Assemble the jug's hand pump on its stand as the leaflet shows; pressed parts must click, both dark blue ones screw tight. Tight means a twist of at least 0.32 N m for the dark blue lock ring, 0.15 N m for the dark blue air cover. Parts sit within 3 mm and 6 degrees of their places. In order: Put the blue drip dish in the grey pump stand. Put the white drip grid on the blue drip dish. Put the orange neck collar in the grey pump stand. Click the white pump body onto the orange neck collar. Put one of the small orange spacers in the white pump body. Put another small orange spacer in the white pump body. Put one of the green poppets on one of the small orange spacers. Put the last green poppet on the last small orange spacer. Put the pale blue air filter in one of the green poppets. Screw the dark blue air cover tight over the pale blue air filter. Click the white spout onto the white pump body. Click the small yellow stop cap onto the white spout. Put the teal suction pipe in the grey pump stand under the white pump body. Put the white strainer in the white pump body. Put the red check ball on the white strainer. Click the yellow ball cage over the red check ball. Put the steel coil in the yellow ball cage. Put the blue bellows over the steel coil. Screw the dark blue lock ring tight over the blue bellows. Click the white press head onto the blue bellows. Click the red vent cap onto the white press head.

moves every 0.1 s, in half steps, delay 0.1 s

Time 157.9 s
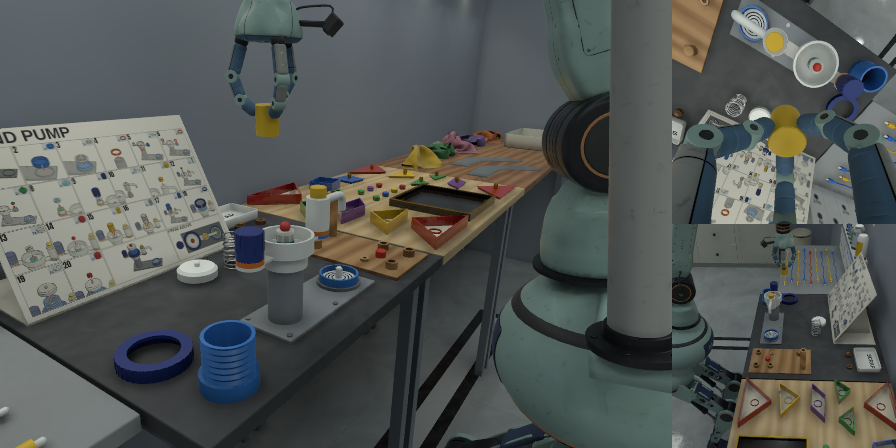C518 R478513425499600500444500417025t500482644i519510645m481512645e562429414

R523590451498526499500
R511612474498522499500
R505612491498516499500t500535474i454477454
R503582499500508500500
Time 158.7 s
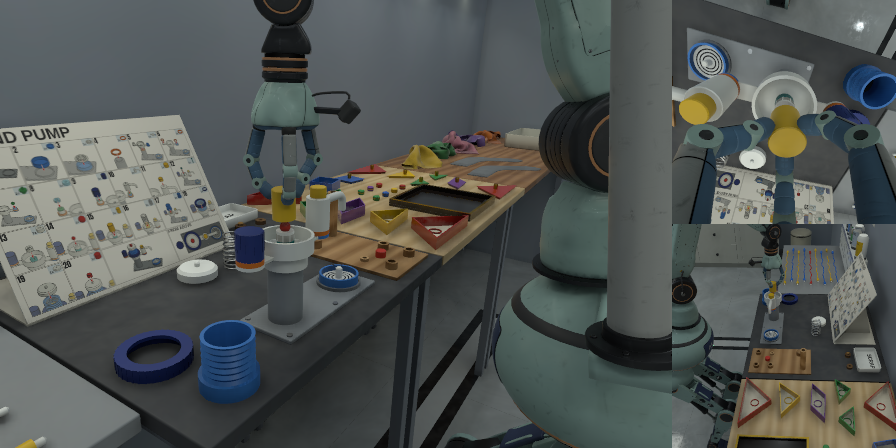C518 R484542413500600500426500432025t500482644i519511645m481512645e557431413

hold
R502508501497500501500
R503518503495500503500
R503518503t500535475i453477454m545473454
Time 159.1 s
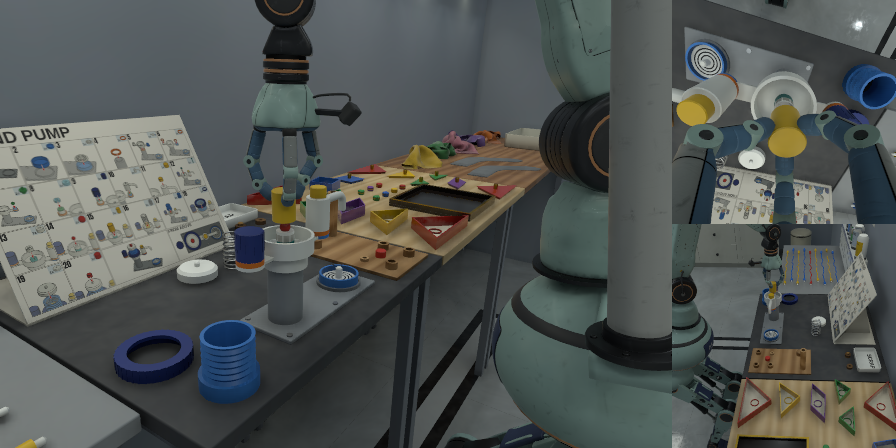C518 R485543413499600499426499432025t500482644i519511645m481512645e557431413

R502516501497500501500
R502514501
R500510500
hold
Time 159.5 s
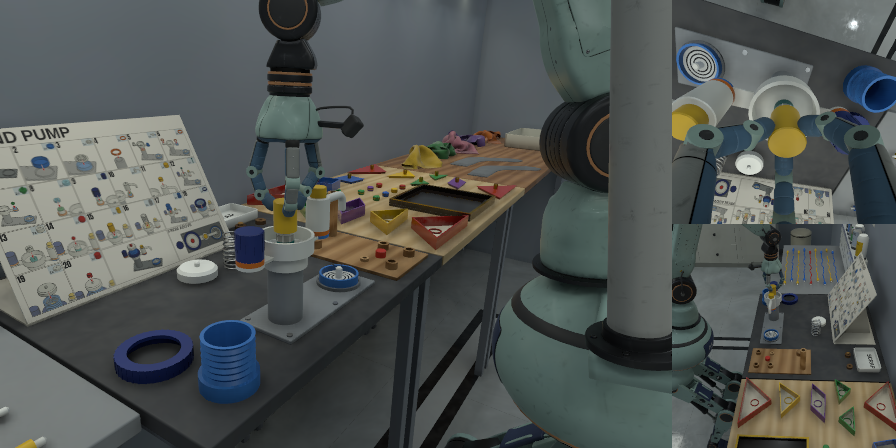C518 R485546413498600497426497433026t500482644i518512645m480511645e556431413

R500502500t500532478i459472458m548483457
Rt500514492i484474480m528500484
Rt500507499i497481497m524501487
Rt500481515i526497520m494518513
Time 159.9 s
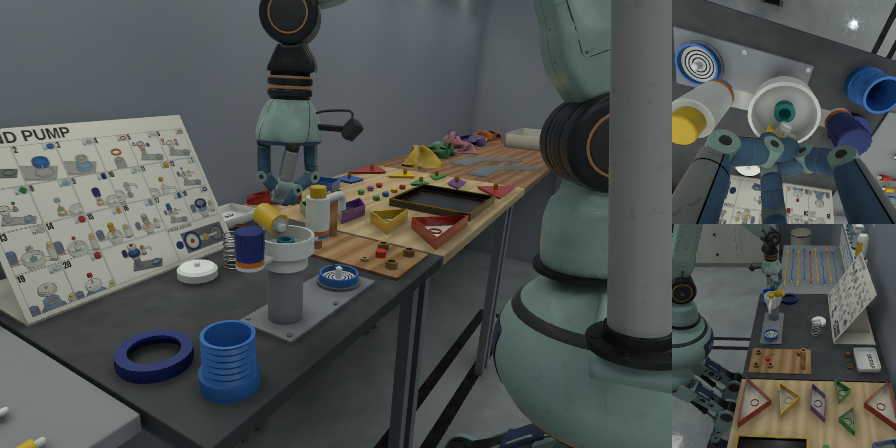C518 R485547413498600497426497433008t500506631i485509626m495488633e555431413

Rt500489513i524496518m498516509
Rt500492511i520495514m502514506
R500496500i511496508
Ri503495503m507501500
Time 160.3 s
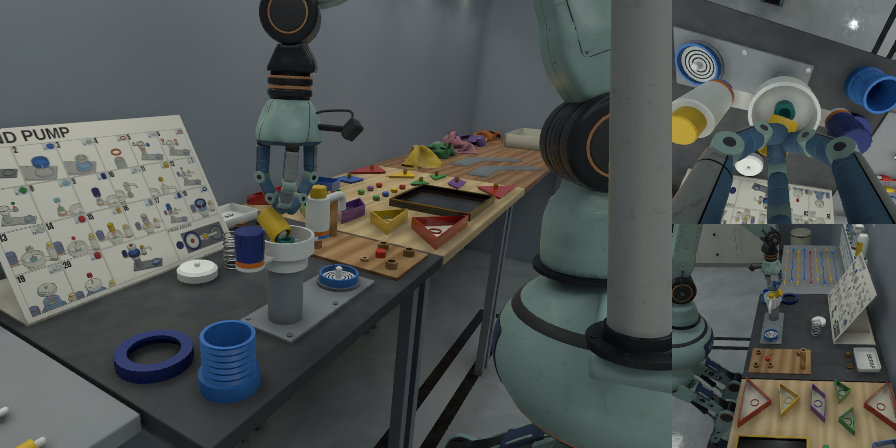C518 R485547413498600497426497433001t500494646i501507644m488501647e555431413

Rt500505498i499495499m507499497
Rt500503498i501497499m504499498
R500498500t500504498i500496498m505499497
R500488500t500505497i498495497m507498496
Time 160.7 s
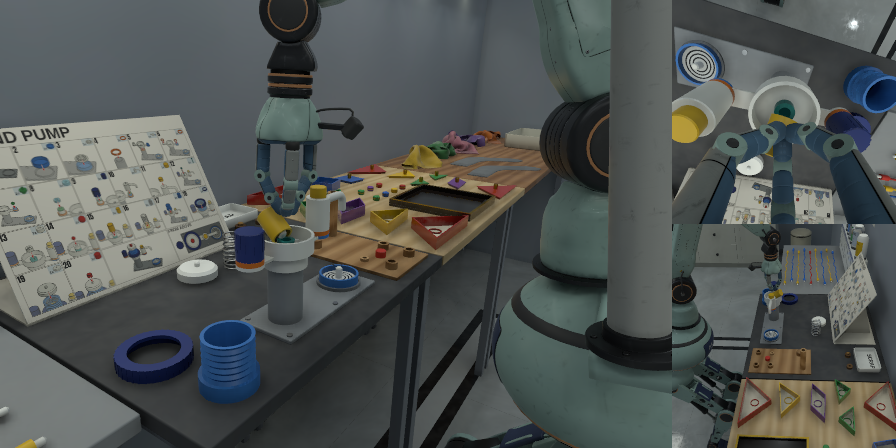C518 R485547413498600497426497433000t500494647i505506647m491504648e556431413

R501476498
R501468498
R500468500
R500480500
